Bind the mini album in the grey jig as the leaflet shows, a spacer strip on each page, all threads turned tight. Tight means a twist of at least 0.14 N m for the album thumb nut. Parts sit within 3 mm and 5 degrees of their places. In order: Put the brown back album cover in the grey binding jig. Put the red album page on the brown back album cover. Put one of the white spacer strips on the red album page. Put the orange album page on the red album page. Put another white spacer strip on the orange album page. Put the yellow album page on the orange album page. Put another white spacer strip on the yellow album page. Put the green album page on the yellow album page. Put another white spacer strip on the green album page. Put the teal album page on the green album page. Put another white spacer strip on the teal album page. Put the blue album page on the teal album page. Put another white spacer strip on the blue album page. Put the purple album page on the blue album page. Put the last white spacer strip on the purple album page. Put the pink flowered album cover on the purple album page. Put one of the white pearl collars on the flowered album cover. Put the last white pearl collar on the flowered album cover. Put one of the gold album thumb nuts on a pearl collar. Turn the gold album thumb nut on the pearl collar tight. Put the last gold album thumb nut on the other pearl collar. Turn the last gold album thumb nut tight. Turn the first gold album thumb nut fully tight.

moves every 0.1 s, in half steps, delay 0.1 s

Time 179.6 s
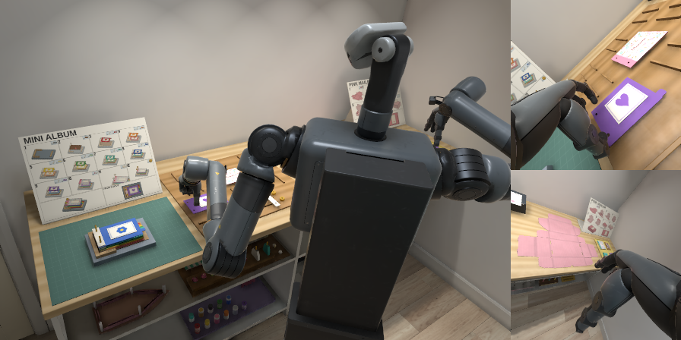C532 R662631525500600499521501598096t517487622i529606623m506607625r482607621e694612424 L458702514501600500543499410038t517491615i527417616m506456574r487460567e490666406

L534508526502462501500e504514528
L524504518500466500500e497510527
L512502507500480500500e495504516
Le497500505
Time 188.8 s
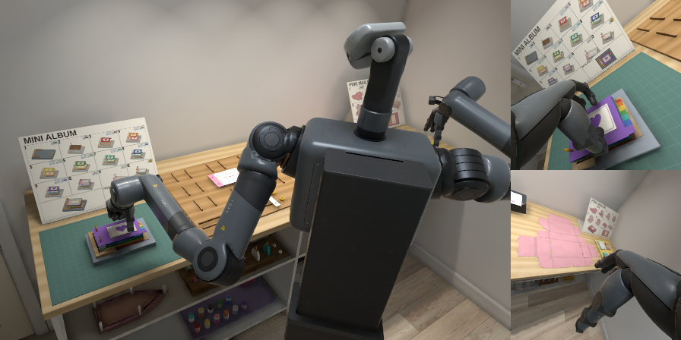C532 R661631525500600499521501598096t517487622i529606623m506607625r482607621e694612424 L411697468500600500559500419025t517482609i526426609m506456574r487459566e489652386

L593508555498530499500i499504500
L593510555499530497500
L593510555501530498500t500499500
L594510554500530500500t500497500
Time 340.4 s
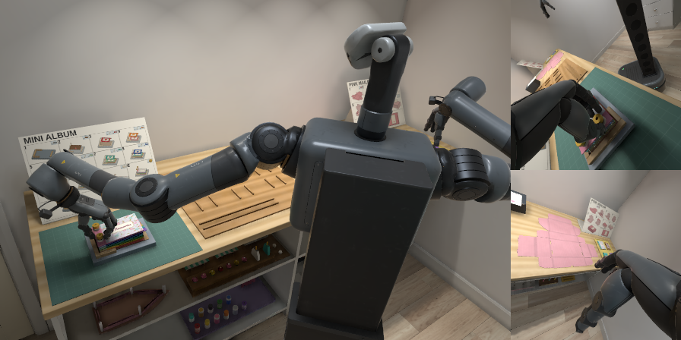C532 R662631525500600499521501598096t517487622i529606623m506607625r482607621e694612424 L394695449500600500404500470022t516473623i525434625m506435624r486457556e449630413

L500500500500492500500r500502507
L502502501500454500500m500499500r500501505e513504468
L503502502500414500500r500500503
L502498501500394500500r500500502
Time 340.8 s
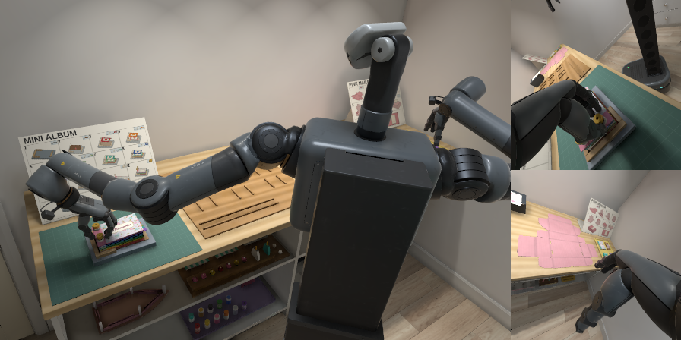C532 R662631526500600499521501598096t517487622i529606623m506607625r482607621e694612424 L395695449500600500410500457025t517474623i525433625m506434625r487460564e450630410

L502496501500388500500
L502498501502388501500e582552429
L501500503502388501500
L501500503502388501500e590548450
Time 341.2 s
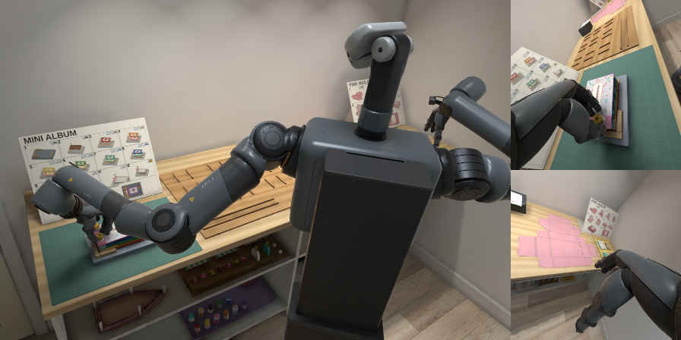C532 R662631525500600499521501598096t517487622i529606623m506607625r482607621e694612424 L395695449500600499469499405025t517474623i525433625m506433625r487460566e464638393

L499498502502388501500
L499498502502388501500e582548483
L501498503502388501500
L500498504501392503500
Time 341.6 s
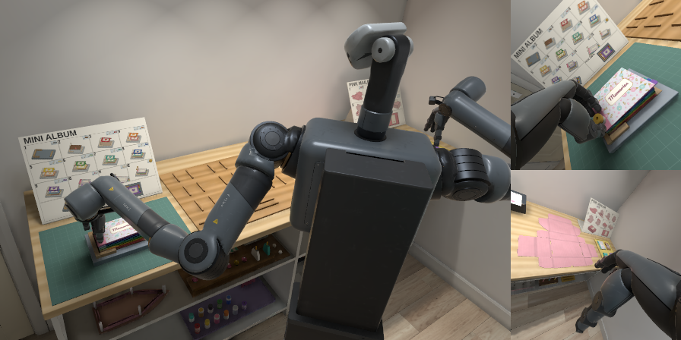C532 R662631525500600499521501598096t517487622i529606623m506607625r482607621e694612424 L395695450501600499550499414025t517474623i525433625m506433625r487460566e482647386

L500500504501398503500
L498500503501396503500
L499500502500390500500
L499498502500388500500
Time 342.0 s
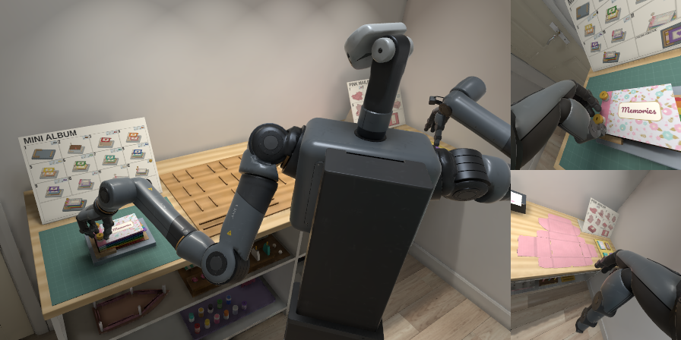C532 R662631525500600499521501598096t517487622i529606623m506607625r482607621e694612424 L395694451501600500597500475025t517474623i525433625m506433625r487460566e492661395

L499498502499386502500
L498500499499386502500
L498500499498388499500
L500498500498388499500
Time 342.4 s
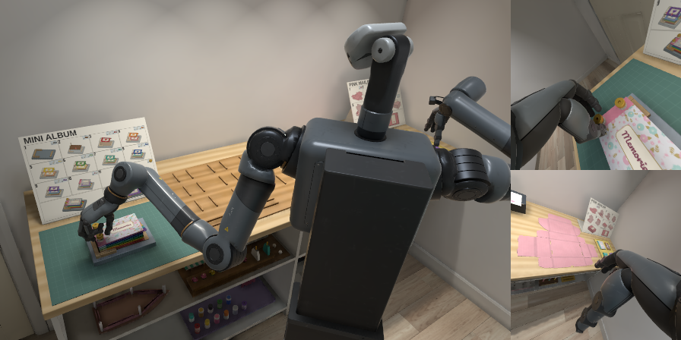C532 R662631525500600499521501598096t517487622i529606623m506607625r482607621e694612424 L395694451500600501584500555025t517474623i525433625m506433625r487460566e489670417

L500498500498392499500
L502500501498426499500e469486587
L502500501498468499500
hold
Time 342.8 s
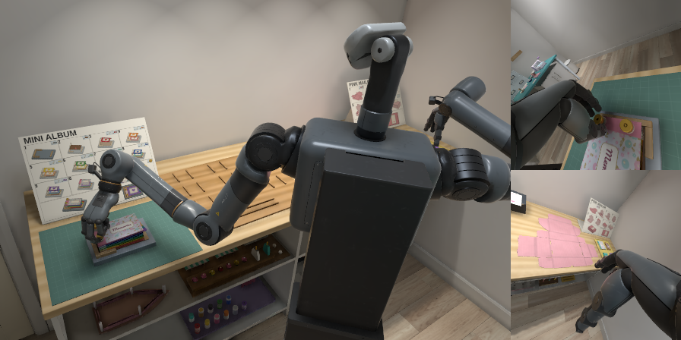C532 R661631526500600499521501598096t517487622i529606623m506607625r482607621e694612424 L394693451500600501527500596025t517474623i525433625m506433625r487460566e480669440

L501498498
hold
hold
L500504500t500498500i500502500m500502500e504502509
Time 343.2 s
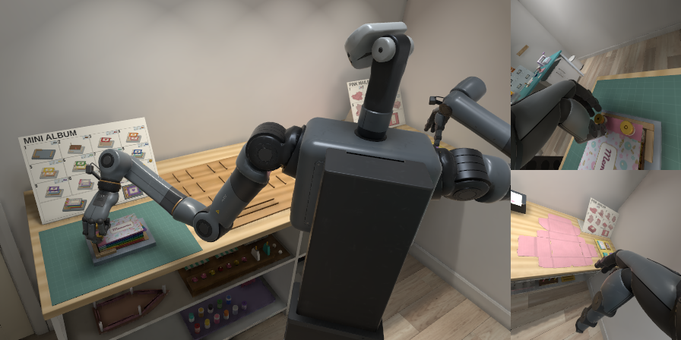C532 R662631525500600499521501598096t517487622i529606623m506607625r482607621e694612424 L394693451500600500524500597025t517474623i525433625m506433625r487460566e480669441

Lt500495500i499506500m500505500e504502512
Lm500505500
Lt500496500i499506500m500505500
Lt500501500i499506500m500505500
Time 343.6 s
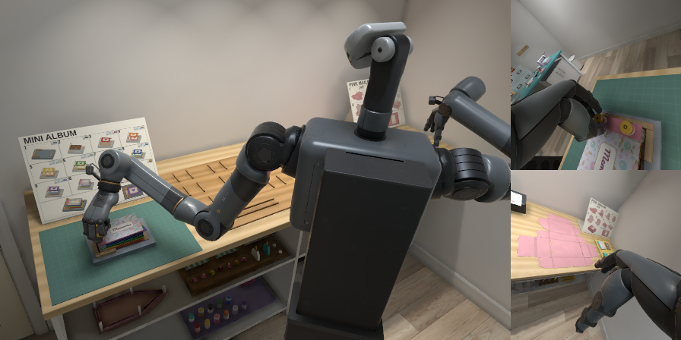C532 R662631526500600499521501598096t517487622i529606623m506607625r482607621e694612424 L394694451500600500524500597017t517471624i525437625m506437625r487460566e481669443

Li500501500m500505500
Lm500503500
Lt500494499i500504499m500501499
Lt501489498i499507498m500502498r500500498
L500500500t501491498i500506498r500500497
Lt501492498
